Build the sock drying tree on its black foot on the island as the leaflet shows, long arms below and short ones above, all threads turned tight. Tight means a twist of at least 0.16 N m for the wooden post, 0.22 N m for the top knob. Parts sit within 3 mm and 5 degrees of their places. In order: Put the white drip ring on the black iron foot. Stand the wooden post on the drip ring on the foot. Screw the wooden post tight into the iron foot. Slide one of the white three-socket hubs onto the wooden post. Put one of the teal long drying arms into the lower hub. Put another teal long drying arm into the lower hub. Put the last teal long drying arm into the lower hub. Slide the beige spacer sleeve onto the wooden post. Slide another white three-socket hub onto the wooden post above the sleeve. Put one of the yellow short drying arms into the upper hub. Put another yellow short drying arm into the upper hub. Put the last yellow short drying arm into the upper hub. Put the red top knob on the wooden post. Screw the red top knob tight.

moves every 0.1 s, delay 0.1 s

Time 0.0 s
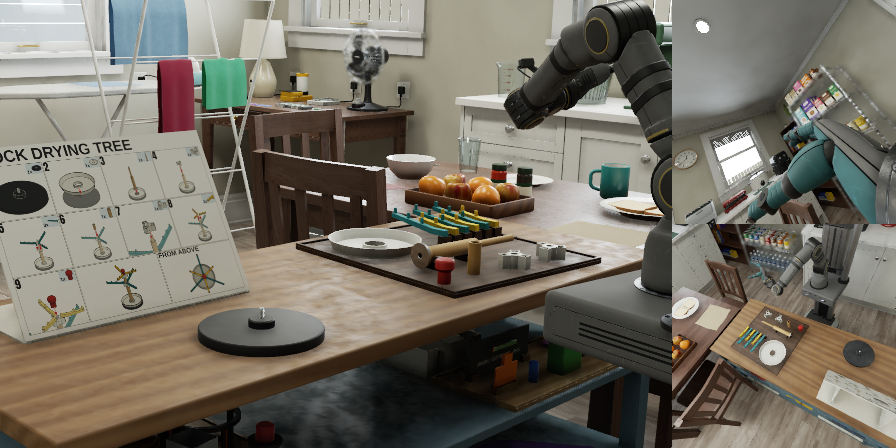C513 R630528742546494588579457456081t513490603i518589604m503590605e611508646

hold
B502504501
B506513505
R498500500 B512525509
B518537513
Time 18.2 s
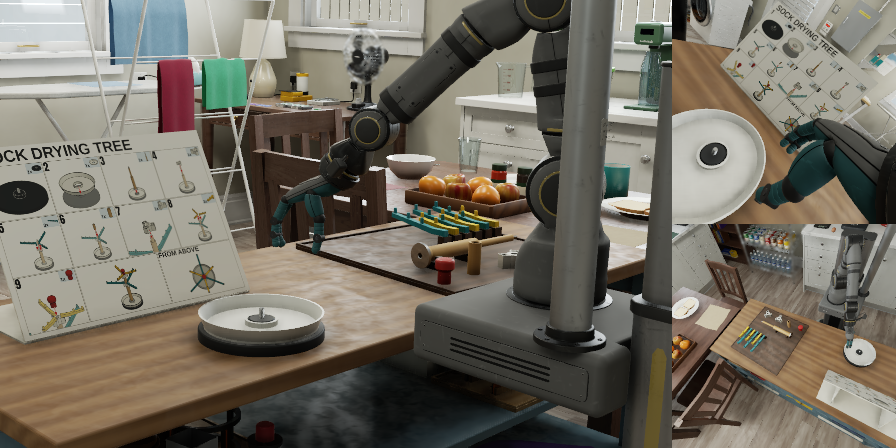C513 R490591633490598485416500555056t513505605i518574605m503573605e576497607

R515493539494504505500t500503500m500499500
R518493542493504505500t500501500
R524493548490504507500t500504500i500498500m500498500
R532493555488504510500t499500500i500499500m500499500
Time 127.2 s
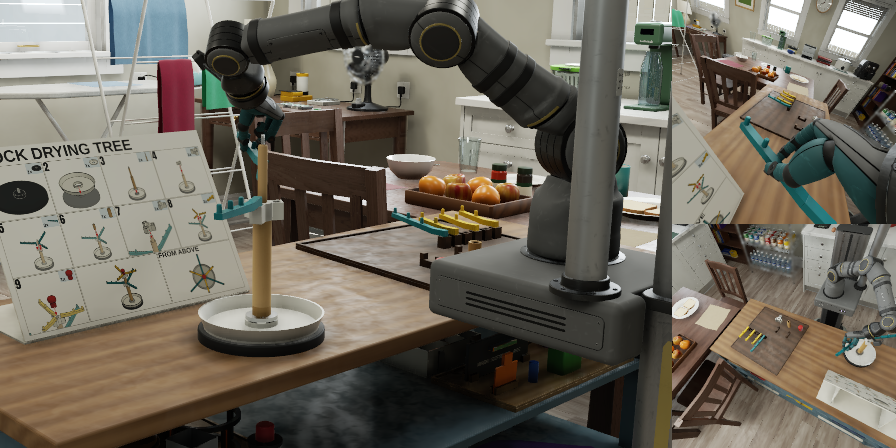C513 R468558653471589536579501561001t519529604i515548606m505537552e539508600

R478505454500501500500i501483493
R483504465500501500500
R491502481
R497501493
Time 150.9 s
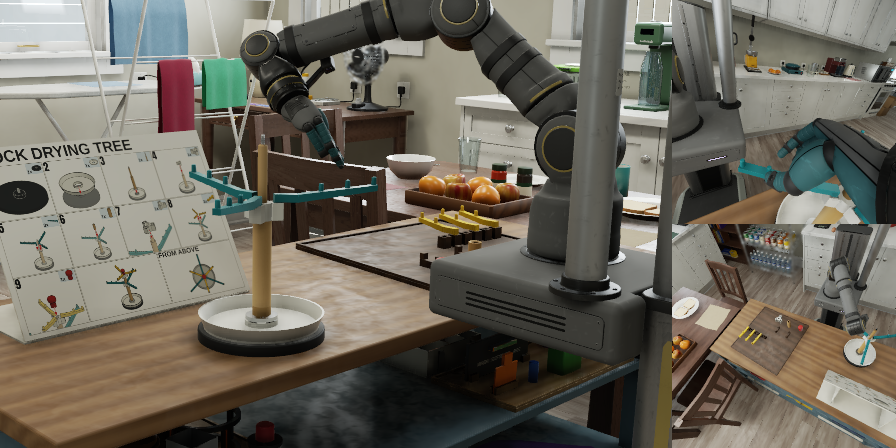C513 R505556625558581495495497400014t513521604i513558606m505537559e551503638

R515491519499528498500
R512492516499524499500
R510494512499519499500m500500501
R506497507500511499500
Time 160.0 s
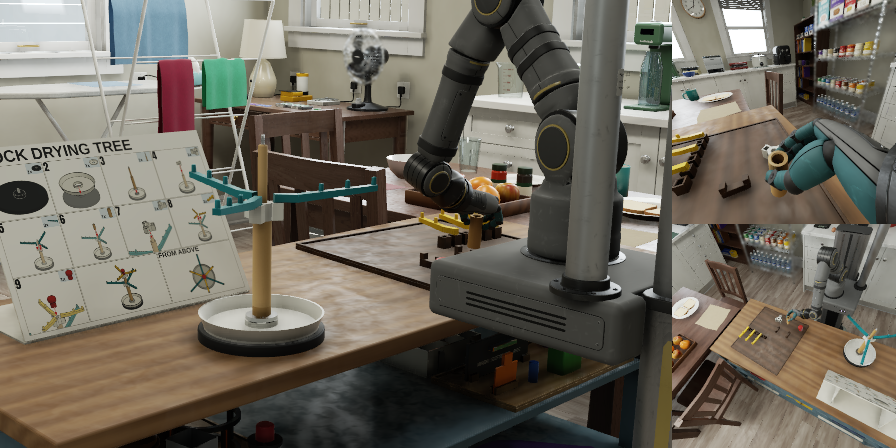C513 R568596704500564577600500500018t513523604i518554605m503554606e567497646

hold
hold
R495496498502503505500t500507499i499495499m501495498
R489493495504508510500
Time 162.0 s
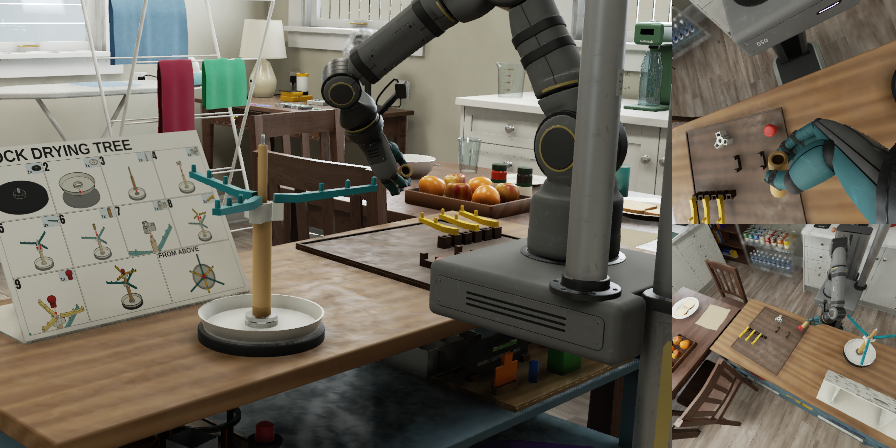C513 R531570680547536580507589456018t513523605i517553605m503554605e567490631

R476480483512526518500
R476481483512526518500
R477480484512526518500
R477480485513526518500
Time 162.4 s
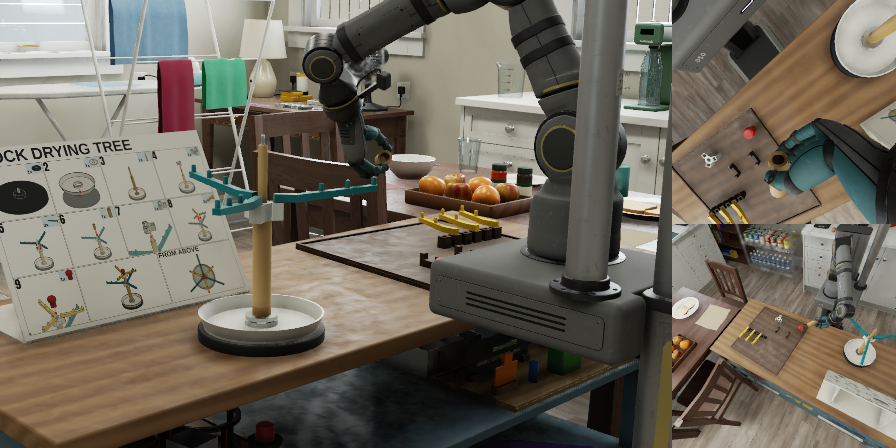C513 R523562673564538567473593474018t513523604i517553605m503554606e566489628

R477479486513526518500
R478479486513525518500
R479479486513525518500
R479478487513525518500
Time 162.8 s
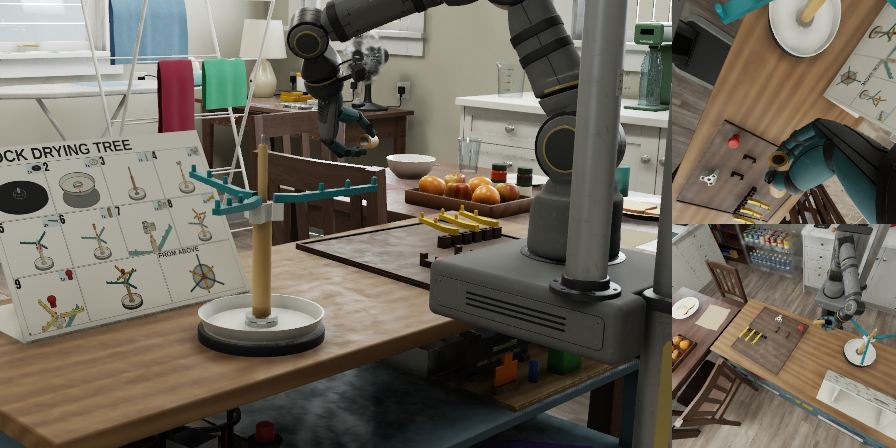C513 R514555666574544550447585503018t513523604i517553605m503554606e565489626

R479478487513525518500
R480478487513525519500
R481478486513525519500
R481478486513525520500
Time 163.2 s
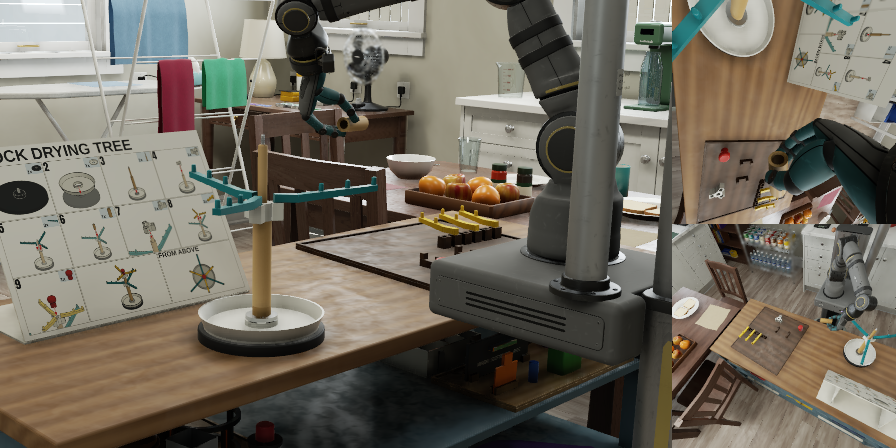C513 R506547660576556533435567536018t513523604i517553605m503554606e564489623

R482479486513524520500
R482480486513524521500t499509498m500495498
R483481485512523521500t499510498i500495499
R483482485512523522500t499511497i500494498
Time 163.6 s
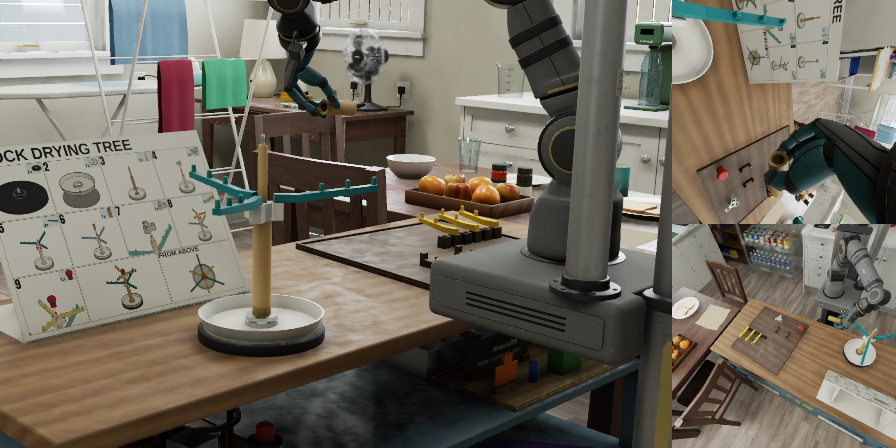C513 R499540654568571521437541566018t513523604i517553605m503554606e563489620

R484483484511523522500
R485484483511522523500t500511497
R486486482510521524500
R487487481510521525500
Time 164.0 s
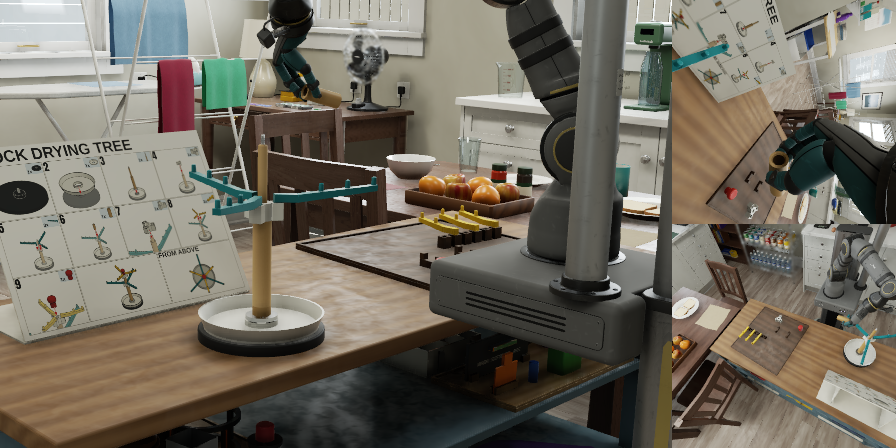C513 R492534647549586515451513586018t512523604i518553605m503554606e562489617

R487489481509521525500
R487491480509520526500
R488493479508520527500
R490495478507519527500
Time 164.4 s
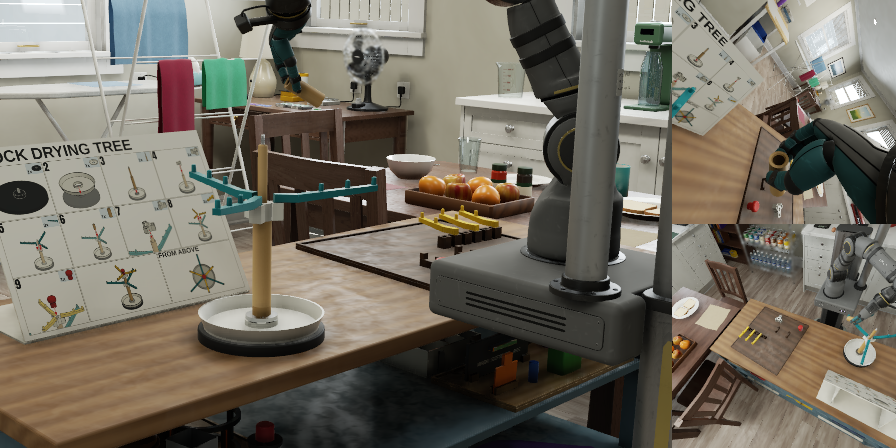C513 R486530640523596516476490597018t512523604i518553605m503554606e563488613

R491497478506518528500
R492499477506518529500
R493500477505517529500
R494502477504517530500t501511498m501494498
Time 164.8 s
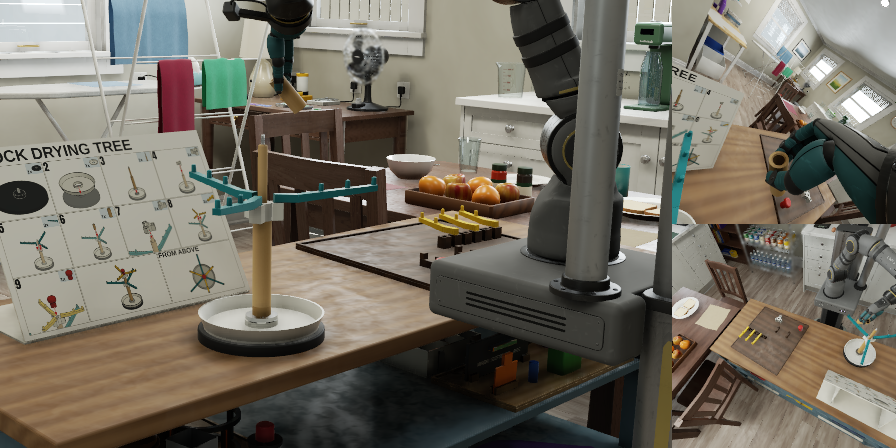C513 R482530631491597522506478597018t512523604i518553605m503554606e564487610

R495504477502516530500
R497505476501515531500
R498506476501514530500
R499507478501513529500t501508498i500498499m500496498
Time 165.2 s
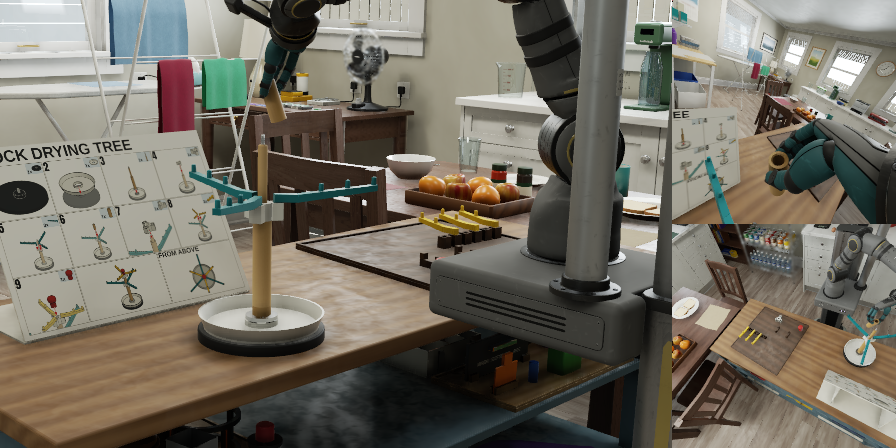C513 R479531622459586530533483593018t512523605i518553605m504554606e565487607

R500507482500511524500
R500505486499508518500
R500502492499505511500i500496499m500495498
hold
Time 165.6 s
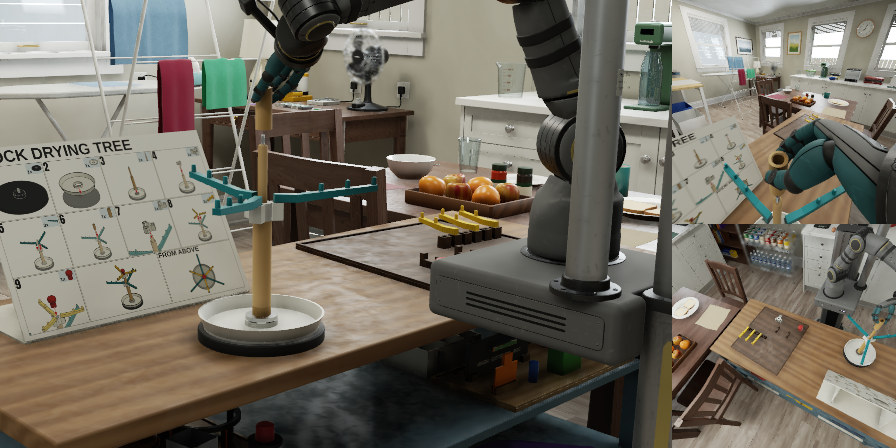C513 R478533615441571537548495587018t513523605i518553605m504554605e565487605

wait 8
R501500502
hold
R501499503
hold
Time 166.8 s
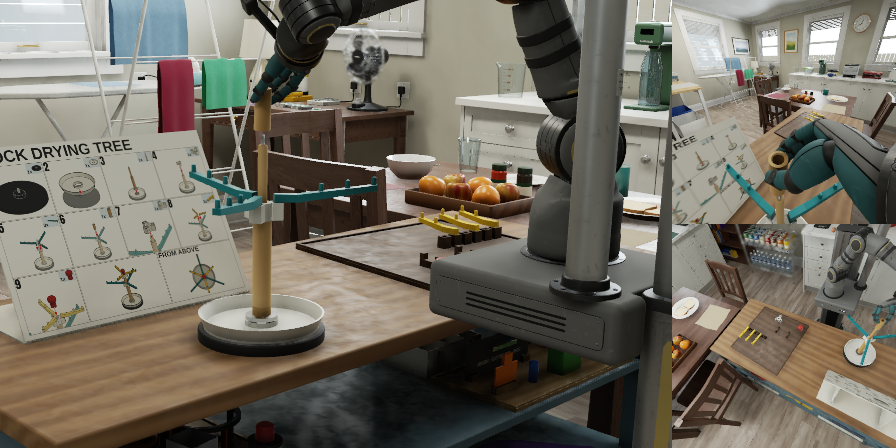C513 R478533614439570537550497587018t513523605i518553605m504554605e565487604

hold
hold
R501502501499500499500
R501506501497500498500
R500509501496500498500
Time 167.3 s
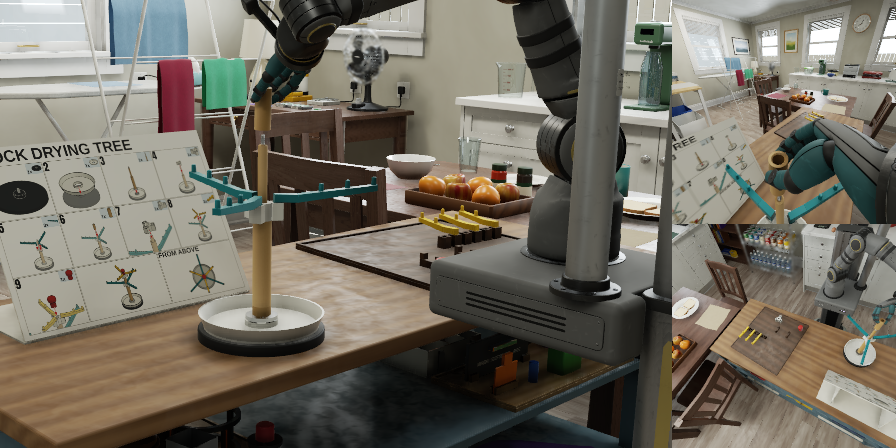C513 R478533615440570537550497587018t513523605i518553605m504554605e565487604

R500511501
R500513501498500499500
R501515501
R500520502
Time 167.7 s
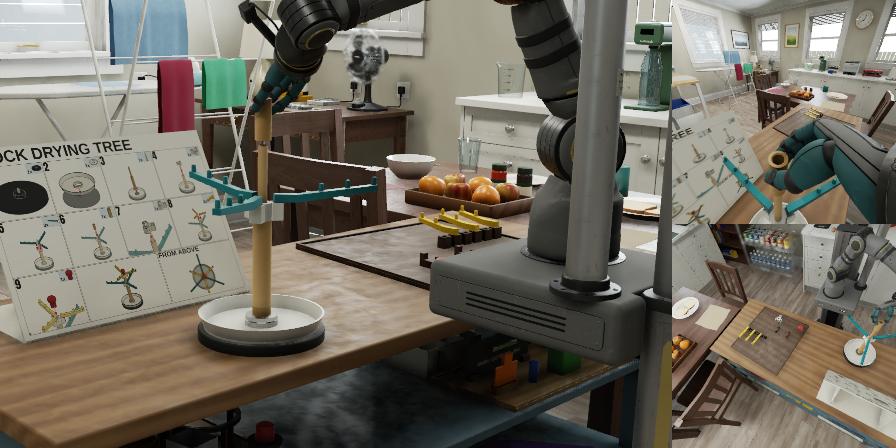C513 R478537614441573535550499587018t513523605i518553605m504554605e565488605

R500526501e496502492
R500531501e499503479
R501532501e502505468
R501530501e502507466
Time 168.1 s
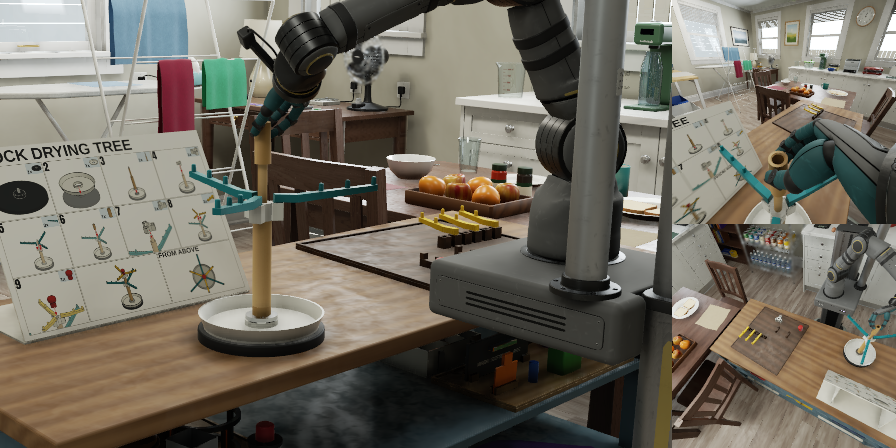C513 R478547615441573534550499587018t513523605i518553605m504553605e563488601

R501527502t500509497i499496499e501508469
R500520502t500510497m500495498e500507477
R500513502e500506485
R500506502
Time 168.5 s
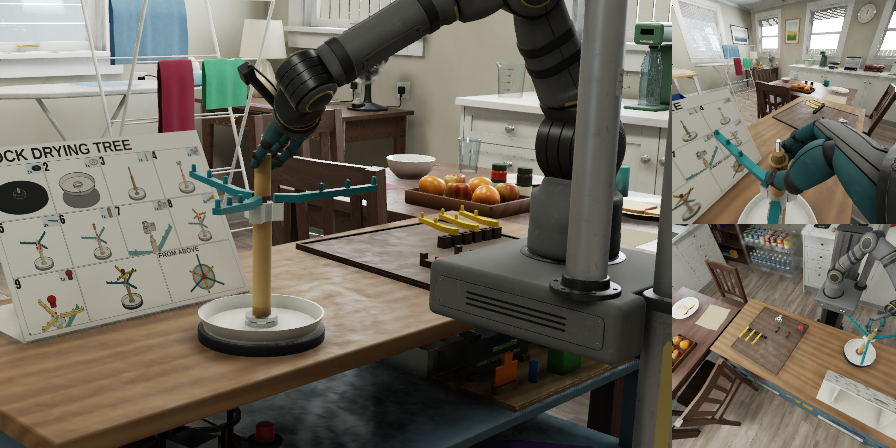C513 R478557614441573534550499587018t513523604i517553605m504553605e563491590

hold
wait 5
Rt500506499i500497500m500497499
R501500501500500501500t500501500i500499500m500499500e502500496
Rt500499500i500501500m500501500
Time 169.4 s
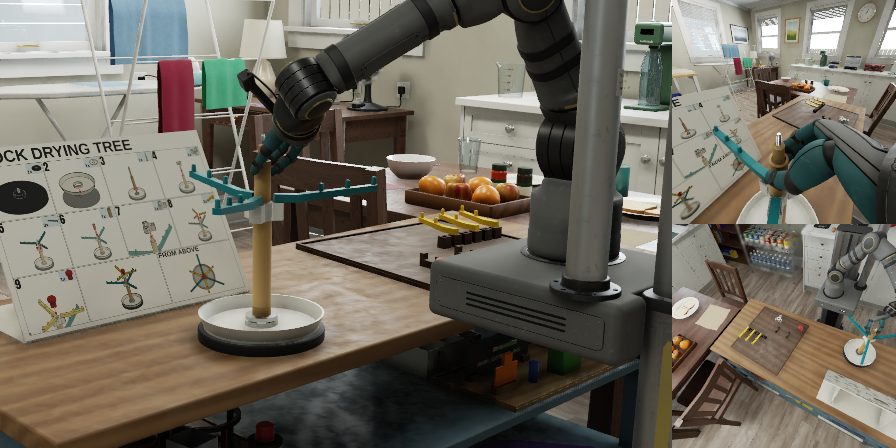C513 R478559614441573534550499587018t513523604i517553605m503553605e563492588

R501499501t500499500i500502500m500502500
R506494499t500499500i500502500m500502500
R512487498499499498500t500498500i500503500m500503500
R521482500498499496500t500494500i500507500m500508500
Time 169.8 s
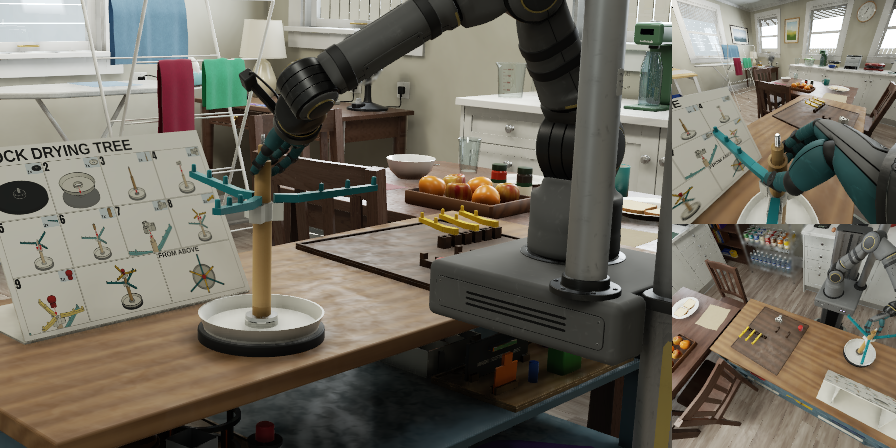C513 R478558614441573534550499587022t513520605i517555605m503555605e564492587

R528481508497499494500t500488499i500513500m500513500
R534486522495499491500t500485500i500517500m500516500
R537492536493498488500m500512500
R537498550492497485500
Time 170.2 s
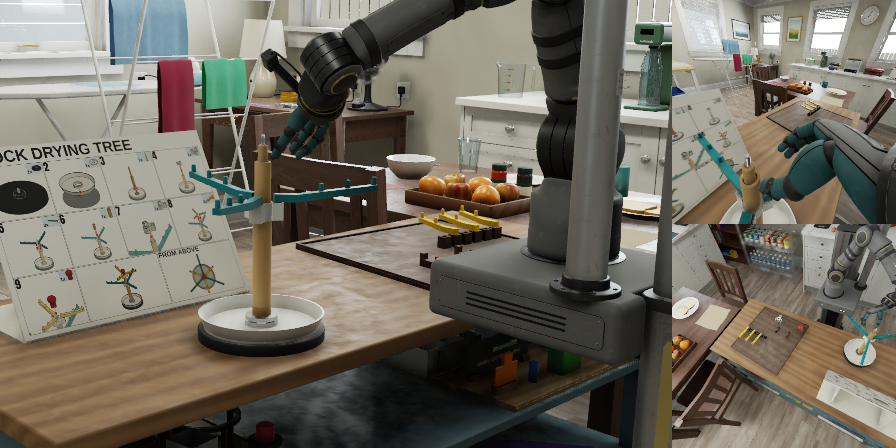C513 R488552616445578530548499588046t513510604i517568605m503568605e573486596

R535500559492496484500
R531500564493495486500
R526499567495495489500
R521498569496495491500
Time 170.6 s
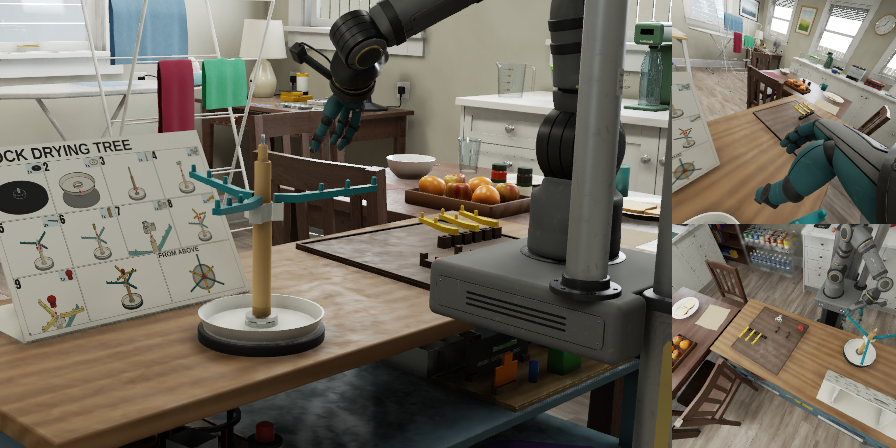C513 R502552637460590520543499590059t513503605i517574605m503575605e584482611

R517497570497495493500
R512496571499496496500
R509496572500497499500
R507497572501500502500
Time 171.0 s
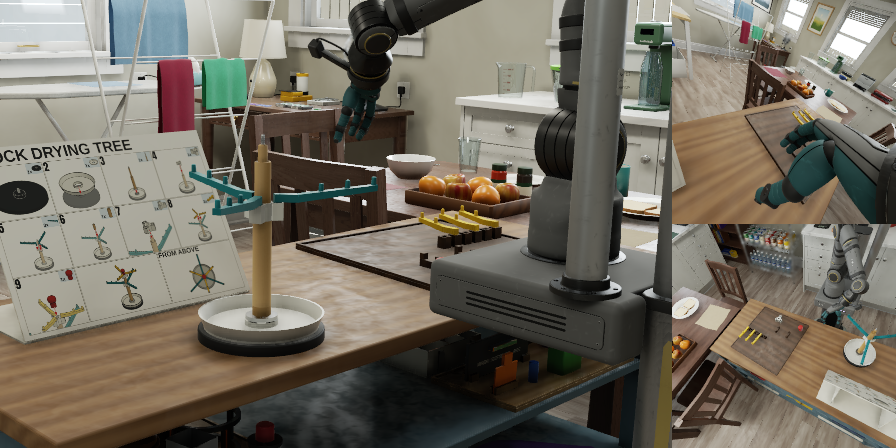C513 R509551662468594513537500593059t513503605i517574605m503575605e589482617

R507499571502502504500
R510504569503504506500e462505486
R515509566504506507500e458508489
R523516560505508509500
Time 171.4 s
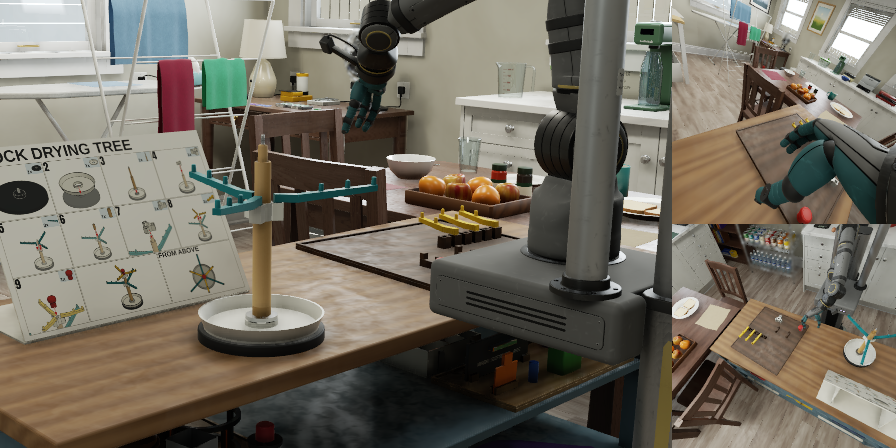C513 R512552689465593514538501592059t513503605i517574605m503575605e580483613

R532525553505508509500
R541532542505507509500
R548537531505504509500
R554539522505501508500
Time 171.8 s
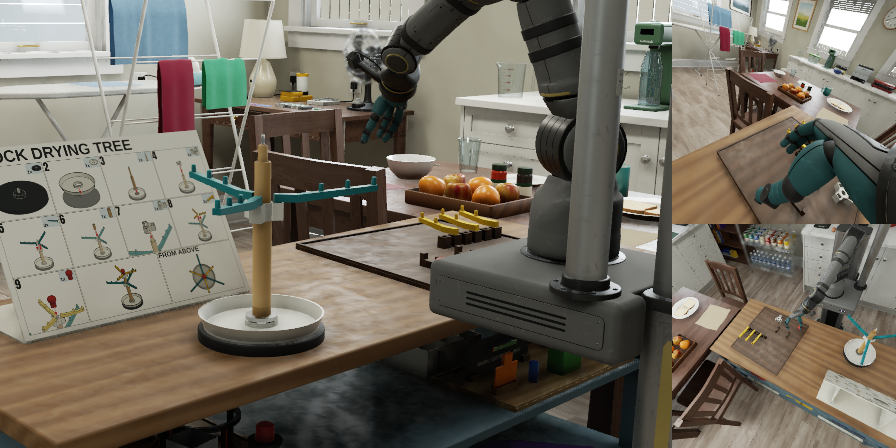C513 R523560709457588522546500589059t513503605i517574605m503575605e568486614

R557540516504499508500
R559540512504496507500
R560541510503494506500
R561540508503492506500e482521545
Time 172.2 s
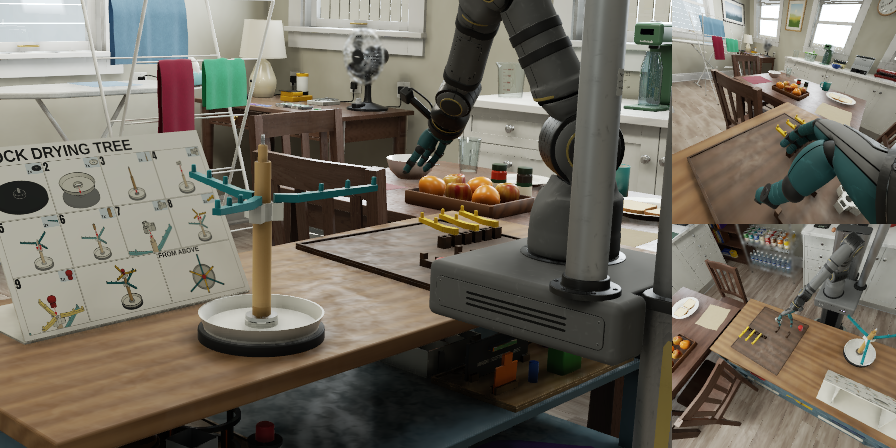C513 R543575716448581526546500589059t513503605i517574605m503575605e562489619

R561540507502491506500e485529556
R562539505502489506500e493537565
R562539505502489506500e506543571
R561538504502489506500e520547570
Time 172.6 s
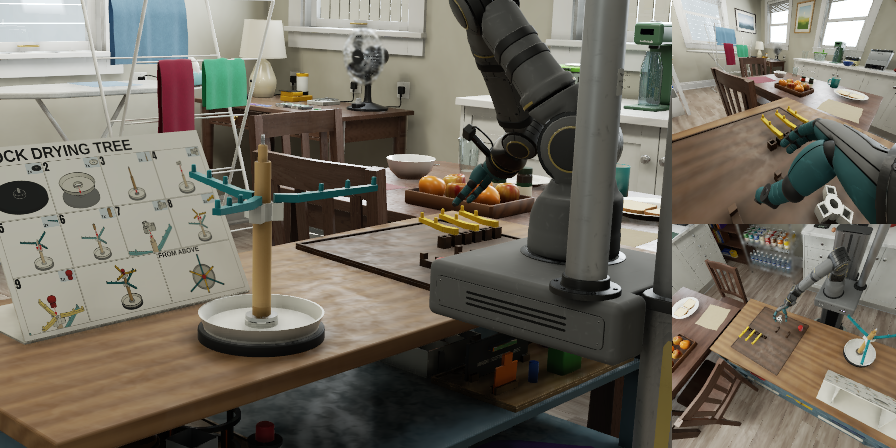C513 R566590719440577522535500594059t513503605i517574605m503575605e557499639

R557536504501489506500e531548563
R548530503501490505500e532541548
R537522502501492503500
R521513501501496502500
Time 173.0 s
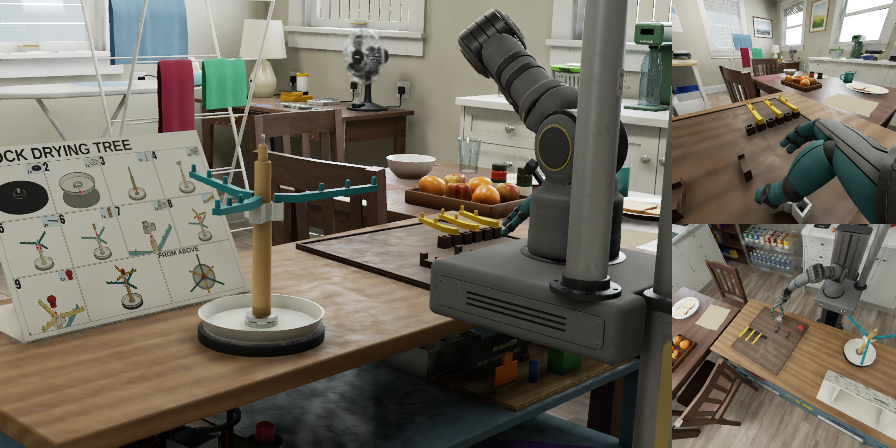C513 R587603720432572514521500598059t513503605i517574605m503575605e566516663

R509505500
R501500500500500500500
hold
hold
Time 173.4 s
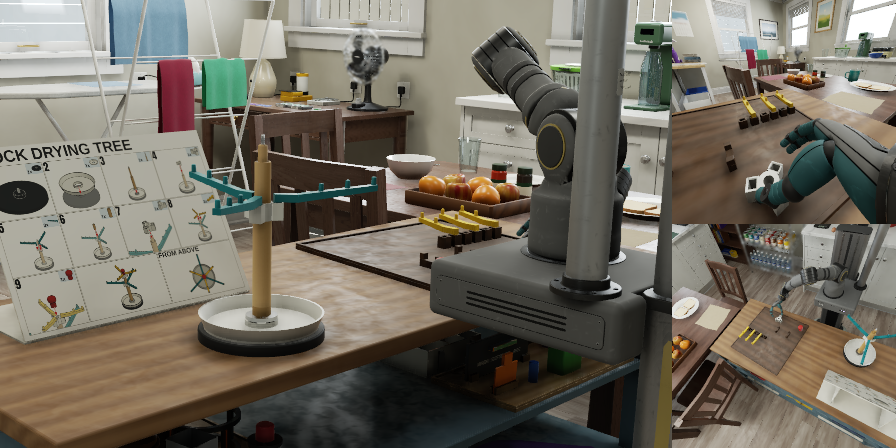C513 R592607720430570512517500599059t513503605i517574605m503575605e571521667

R500500501
hold
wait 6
R498504500
R496510500500499500500
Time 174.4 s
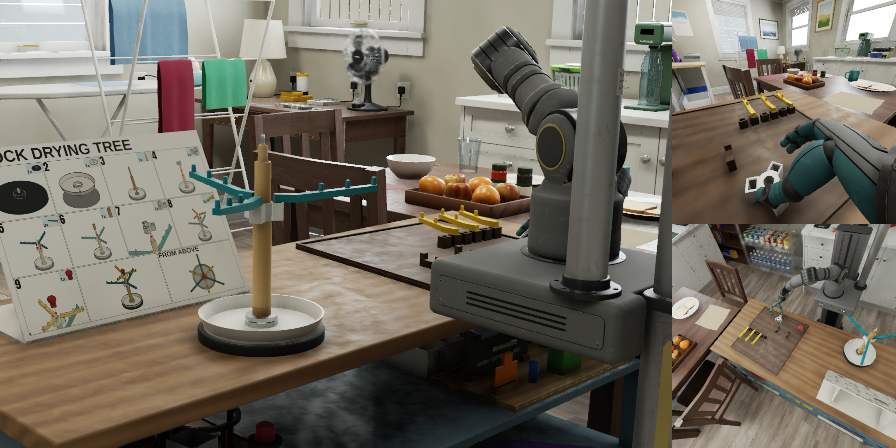C513 R592607720430570512517500599059t513503605i517574605m503575605e571521667

R495515500
R494518501
R495517501
R495515501
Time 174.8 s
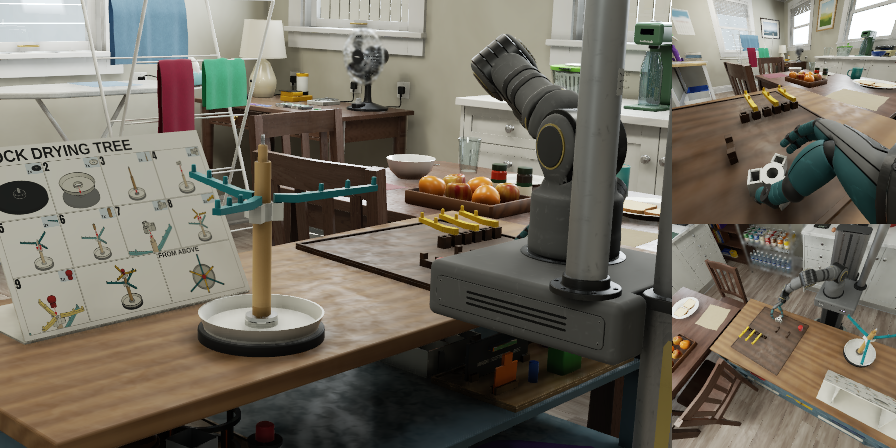C513 R590612721430570511516500599059t513503605i517574605m503575605e571524669

hold
R499504500
hold
hold
